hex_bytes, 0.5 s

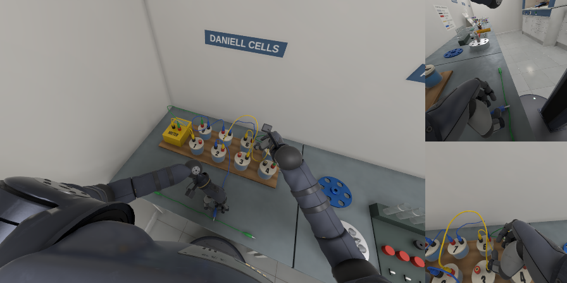R 195 542 400, -44 80 42, 69 0 72, 9, tips 18 30 107, 18 64 108, 6 44 74, -10 40 66, -21 39 60. L 10 721 166, -8 90 -43, -98 1 19, 9, tips 18 -30 106, 18 -64 108, 6 -43 74, -10 -41 66, -21 -39 59. Base. Camera 753, 0 80 60, 100 0 0

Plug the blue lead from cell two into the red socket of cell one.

800800800800800800E908008008008008008008008008008008008008008008007BD8098B3800800800E8D800800800800800800800800800800800800800800800800800800
